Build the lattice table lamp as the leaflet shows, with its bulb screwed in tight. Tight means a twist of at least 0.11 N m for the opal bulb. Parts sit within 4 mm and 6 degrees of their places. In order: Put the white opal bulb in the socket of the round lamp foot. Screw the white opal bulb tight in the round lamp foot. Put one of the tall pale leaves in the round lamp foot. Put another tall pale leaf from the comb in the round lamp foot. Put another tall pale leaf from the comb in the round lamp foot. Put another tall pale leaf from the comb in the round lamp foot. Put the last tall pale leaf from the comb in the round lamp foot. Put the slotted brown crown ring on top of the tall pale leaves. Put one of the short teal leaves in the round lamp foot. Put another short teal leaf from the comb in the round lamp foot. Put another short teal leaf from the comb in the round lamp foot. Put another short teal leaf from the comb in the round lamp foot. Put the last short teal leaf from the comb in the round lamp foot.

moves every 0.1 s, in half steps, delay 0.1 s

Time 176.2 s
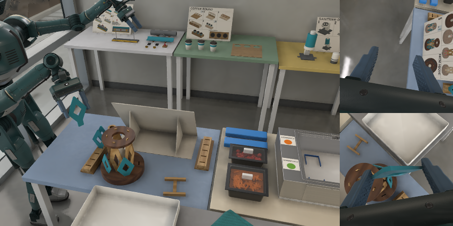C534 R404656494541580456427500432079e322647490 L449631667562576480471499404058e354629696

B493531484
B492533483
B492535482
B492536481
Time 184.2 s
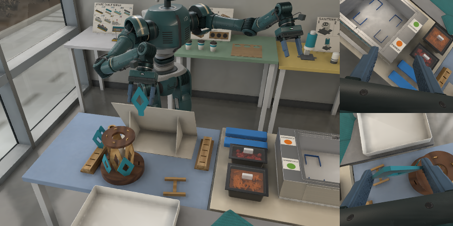C534 R464656509486580442403500524079e415647577 L633631567518576438404499472058e605629663

B504502498
hold
hold
hold
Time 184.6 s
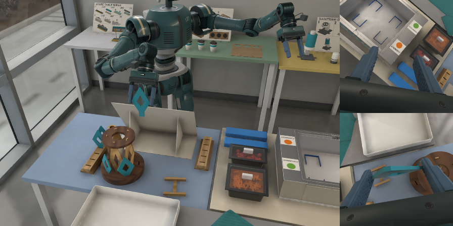C534 R464656508486580442403500524079e416647577 L634631566517576438404499472058e607629661

hold
hold
Re493486500
Re486470500
Re480458501
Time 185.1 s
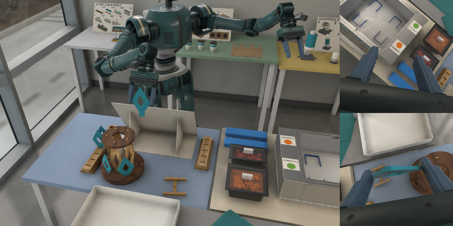C534 R464656508485580442403500524079e416646577 L634631566517576438404499472058e607629661

Re482460502
Re483464503
Re486462502
Re489462502
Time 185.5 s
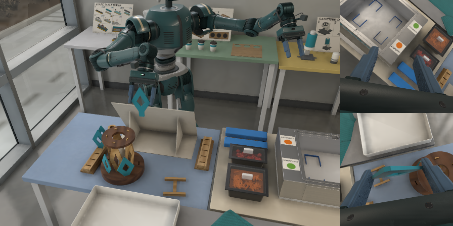C534 R464656508486580442403500524079e412638577 L634631566517576438404499472058e607629661

Re488466504
Re490468503
hold
R500502500
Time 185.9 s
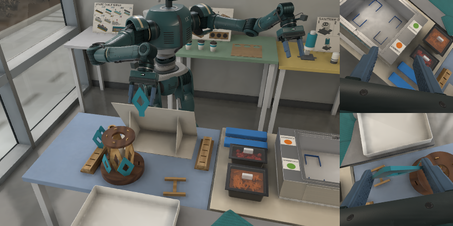C534 R464656508486580442403500524079e410631578 L634631566517576438404499472058e607629661

hold
R500500500
hold
hold
R500520503500510500500e502498497
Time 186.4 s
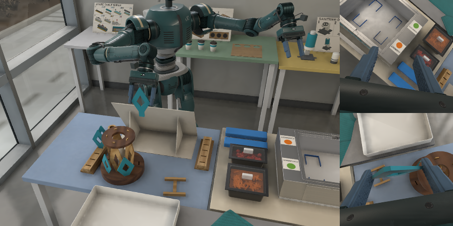C534 R464656508486580442403500524079e409630578 L634631566517576438404499472058e607629661

R501544506500518500500e509502494
R504568508502526501500
R509584511503532500500
R514592512501536498500
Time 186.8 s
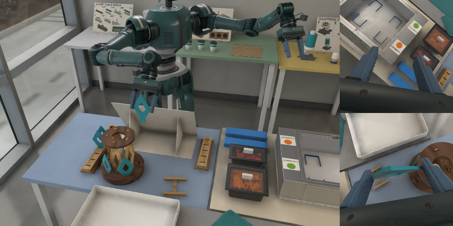C534 R465667509477580445408500538079e411632577 L634631566517576438404499472058e607629661

R514598515500536500500
R513598516502536501500
R511598515503536500500
R510600514501536498500
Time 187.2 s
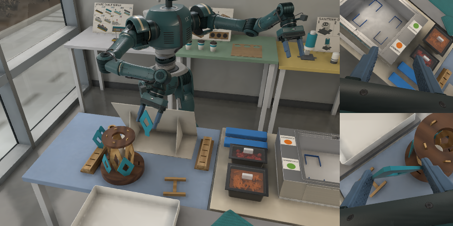C534 R468688512464581454421500562079e420639574 L634631566517576438404499472058e607629661

R510604514500534500500
R508604516500532500500
R507604515500532500500
R501600513500532500500
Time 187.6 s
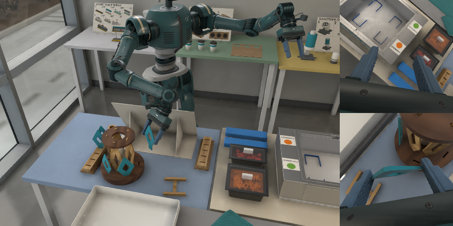C534 R469710515453581465440499580079e431649573 L634631566517576438404499472058e607629661

R496592512500532500500
R488574511500532500500
R483552507500528497500
R486526502500516497500
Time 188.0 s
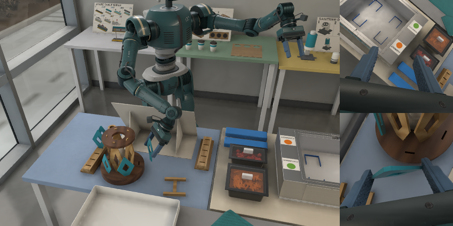C534 R468728518446581478460499592079e441659574 L634631566517576438404499472058e607629661

hold
hold
hold
hold
R483500503500510500500
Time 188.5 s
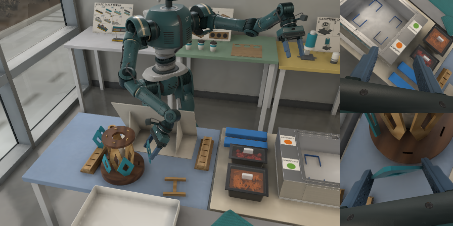C534 R467730518446582480465500594079e442660575 L634631566517576438404499472058e607629661

R465502505500522500500
R451506507500528500500
R447506509502530501500
R455504508502528501500
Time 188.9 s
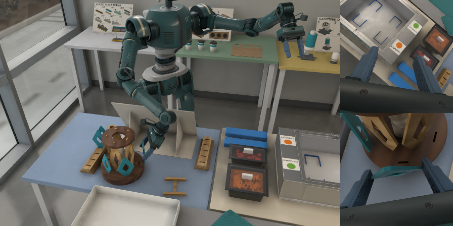C534 R459731519444582489480500598079e440661575 L634631566517576438404499472058e607629661

R468504504500522500500
R482502502
R493500503500504500500
hold
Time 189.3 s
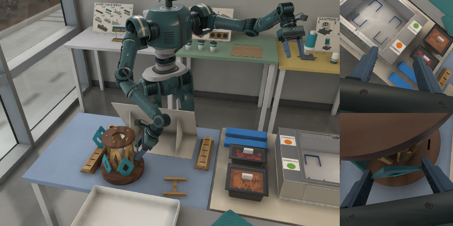C534 R453732520443582496492499600079e438661576 L634631566517576438404499472058e607629661

hold
R501502498
R501504498
R501508498501498498500
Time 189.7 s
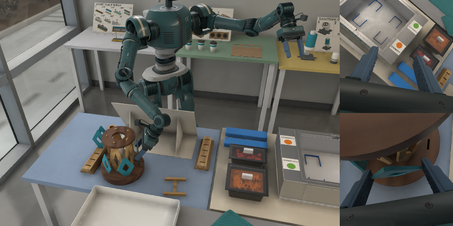C534 R453732520443582497493499600079e438661576 L634631566517576438404499472058e607629661

R500510500
R500512500
R500512500
R500512500
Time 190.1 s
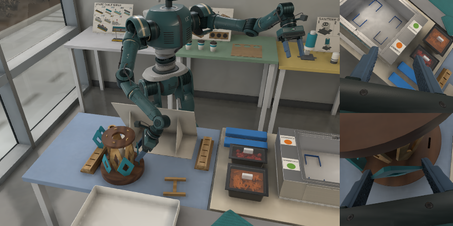C534 R453734520443582497492499600079e439662576 L634631566517576438404499472058e607629661

R500510500
R500512500
R500512500
R500512500
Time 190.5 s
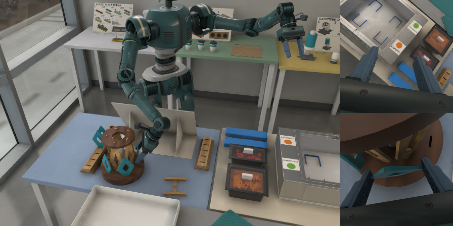C534 R453736520443582497492499600079e440663576 L634631566517576438404499472058e607629661

R500512500
R500512500
R502510501
R500510500
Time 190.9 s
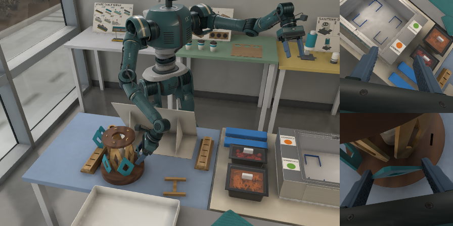C534 R453739520443582497492499600079e442664577 L634631566517576438404499472058e607629661

hold
R500500500
hold
hold
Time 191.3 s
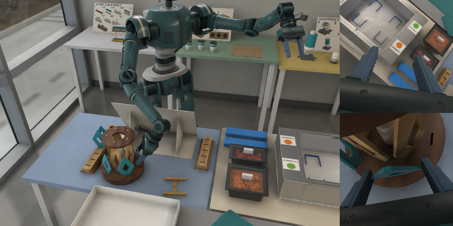C534 R453739520443582497492499600079e442664577 L634631566517576438404499472058e607629661

hold
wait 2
R500500500500500500514
R500500500500500500511
hold
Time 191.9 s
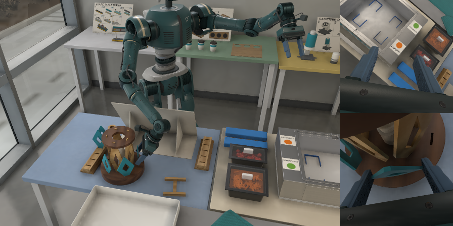C534 R453739520443582497492499600081e442664577 L634631566517576438404499472058e607629661

hold
R503494500
R517476500
R529456501500498500500
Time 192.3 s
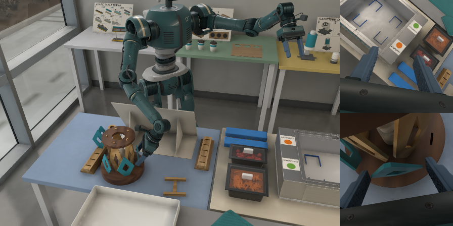C534 R453739520443582497492499600090e442664577 L634631566517576438404499472058e607629661

R531440505499490502500
R523432506499480502500
R516428509500470503500
R510428510499466504500
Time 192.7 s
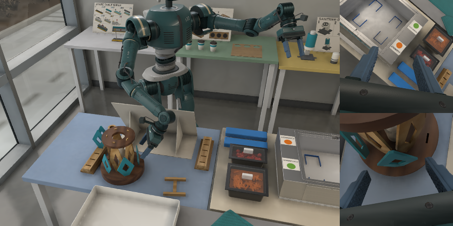C534 R459727521443582491484500599090e438659575 L634631566517576438404499472058e607629661

R507428510499464504500
R505428506500462503500
R503430502499462502500
R500432500498462503500
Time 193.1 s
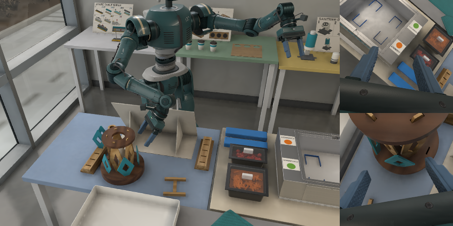C534 R461712523446580476458499591090e428652574 L634631566517576438404499472058e607629661

R497434498498462503500
R493436493498464503500
R488436486498464503500
R485442487498464503500
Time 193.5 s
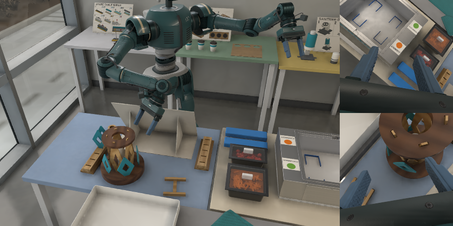C534 R461699522452579461437500578090e418645576 L634631566517576438404499472058e607629661

R485444487496464502500
R486450488497466500500
R491458491499474502500
R495468497499482502500
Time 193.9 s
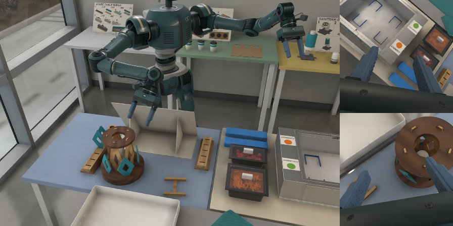C534 R457685519464577447417500556090e408640579 L634631566517576438404499472058e607629661

R498482499500490500500
hold
hold
hold
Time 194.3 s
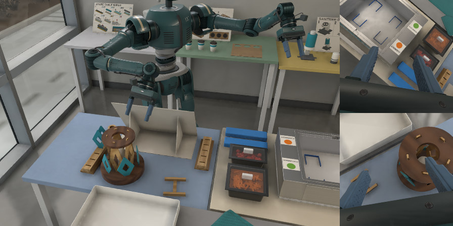C534 R457681519469577444412500548090e405638581 L634631566517576438404499472058e607629661

B498498501
B493494505
B487488510
B480483515
B474477519
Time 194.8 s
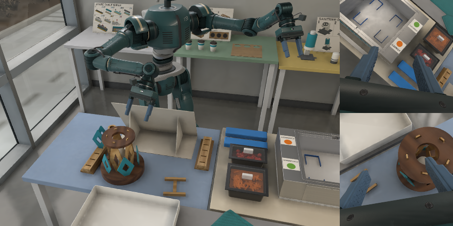C534 R456681519470577443412500547090e403638581 L633631569518576438404499471058e604629664

B469472523
B465468526
B462465528
B460464530
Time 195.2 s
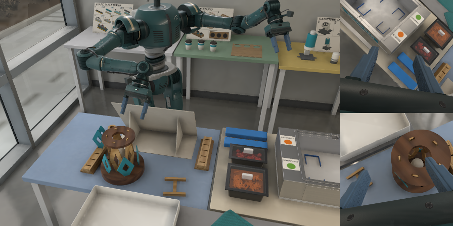C534 R450681523473577441409500541090e394638580 L623631583522576439407499465058e588629676

B459462531
B459462531
B460463530
B462466529
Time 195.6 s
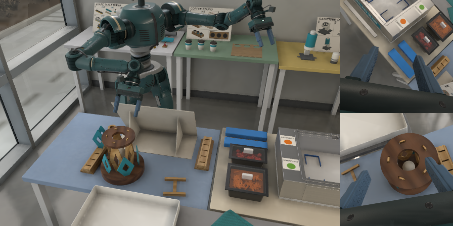C534 R443681526479577439406500533090e381638578 L609631602528576441410499456058e566629692

B465469526
B471474522
B476478518
B482483514
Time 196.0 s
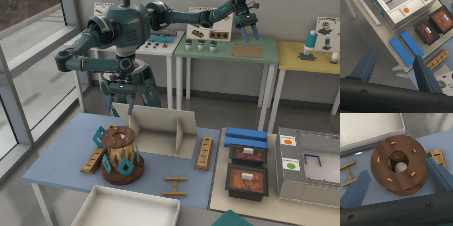C534 R436681529484577438403500526090e371638576 L596630618532576444414499449058e546629703

B487489509
B494495504
hold
hold
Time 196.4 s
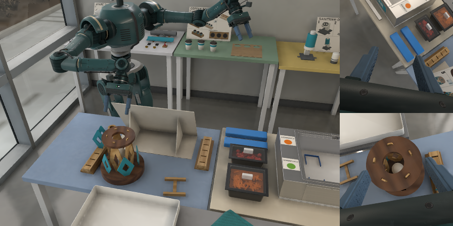C534 R433681529486577437403500523090e366638574 L590630623534576445415499447058e538629707

hold
hold
hold
Re502512501
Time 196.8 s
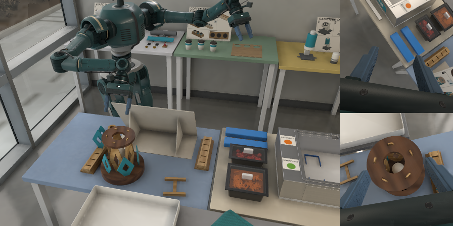C534 R433681529486577437403500523090e367638574 L591631623534576445415499447058e539629707

Re500526503
Re502534504
R500500500e505542506 L500500500
Re504544508
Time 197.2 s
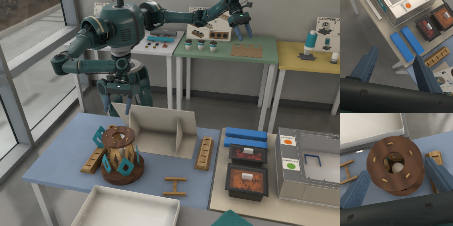C534 R433681529485577438403500523090e367642575 L591631623534576445415499447058e538630707

R500500500e507540507
Re509542509
Re509546511
Re514546512
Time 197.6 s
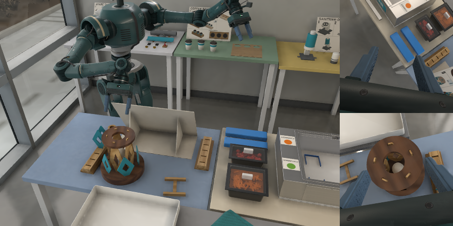C534 R433681529486577438403500523090e368651577 L591631623534576445415499447058e538629707

Re517548514
R503500500e520550517
Re522550518
R500500500e522546518
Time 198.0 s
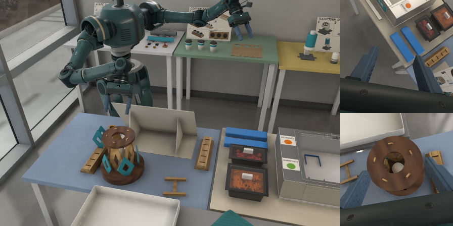C534 R433681529486577438403500523090e371662580 L591631623534576445415499447058e538629707

Re514528512
hold
hold
hold
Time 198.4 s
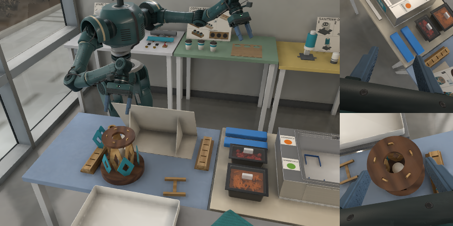C534 R433681529485577438403500523090e374668582 L591631623534576445415499447058e538629707

R487512515501500491500e463492503
R474528530503500482500e427478507
R467536540506500475500e404462511
R467536543508502469500e398448516
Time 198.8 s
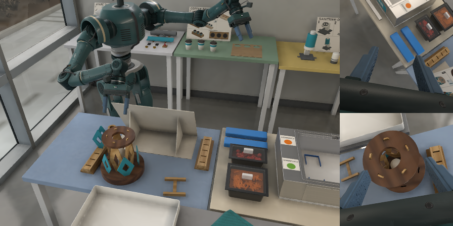C534 R430685533492578438403508523090e367666583 L591631623534576445415499447058e538629707

R467536543506502467500e398438523
R466538542505500469500e399422529
R460542540503498475500e415374520
R456542538502498480500
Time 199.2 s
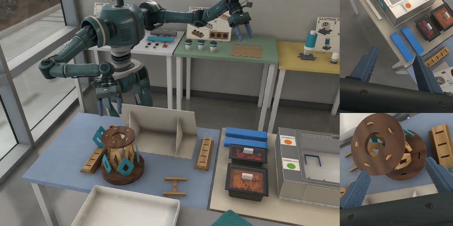C534 R422692542510580441408529524090e345653588 L591631623534576445415499447058e538629707

R451548541504498483500e475320507
R443556546504496483500e499358512
R446546535504498488500
R467526523
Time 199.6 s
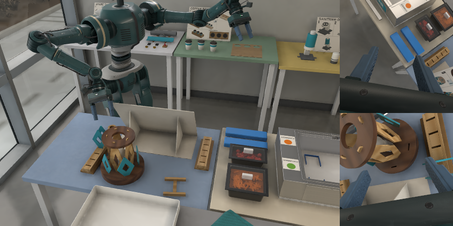C534 R413702550520579442411539522090e338619590 L591631623534576445415499447058e538629707

R485512511502500497500
R490510507
R491510506
R489510505501498498500
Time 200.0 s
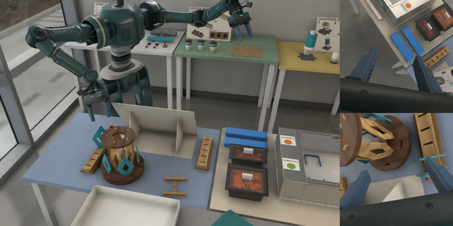C534 R407706554523579443412542523090e338614591 L591631623534576445415499447058e538629707

R488510506
R488508506e494502505
R490508507500500497500e486508510
R490510507e482514512
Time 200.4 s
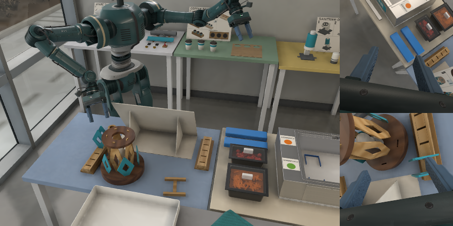C534 R405708555524579444412543522090e337613592 L591631623534576445415499447058e538629707

R487510505e477518515
R485508504500502500500e471526521
R490510507501500498500e468534524
R491510509e470536525
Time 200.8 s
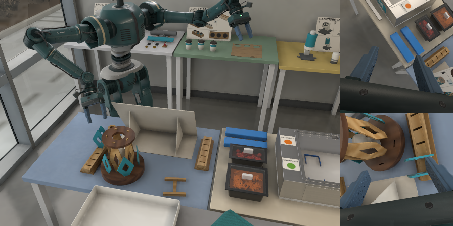C534 R402710556525579444413544522090e333617595 L591631623534576445415499447058e538629707

R490510507e473532525
R491512509500500497500e474536526
R490512507e473532528
R489510505e475534529
